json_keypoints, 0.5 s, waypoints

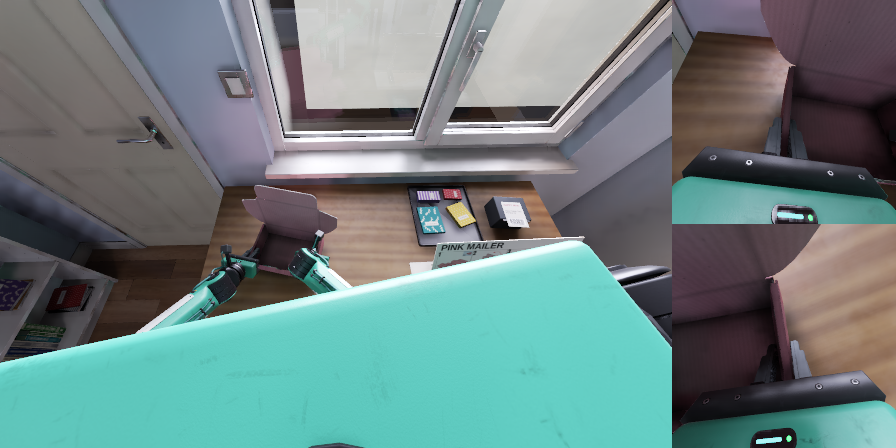R 455 -11 32, 41 -18 -89, -41 -91 -1, 21. L 522 207 55, 74 -34 -58, -42 -91 0, 9. Base. Head -12 60. Camera 118 -12 865, 49 -11 -87, -21 -98 0
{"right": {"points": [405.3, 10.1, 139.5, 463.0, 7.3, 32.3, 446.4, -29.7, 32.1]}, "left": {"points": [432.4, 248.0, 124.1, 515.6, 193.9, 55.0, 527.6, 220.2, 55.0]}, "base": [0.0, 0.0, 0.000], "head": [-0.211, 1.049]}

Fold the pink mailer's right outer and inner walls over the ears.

{"right": {"points": [395.4, 9.2, 134.5, 458.2, -6.9, 33.0, 450.0, -25.2, 32.9]}, "left": {"points": [432.8, 248.8, 123.0, 517.6, 198.2, 54.0, 526.2, 216.8, 54.0]}, "base": [0.0, 0.1, 0.000]}
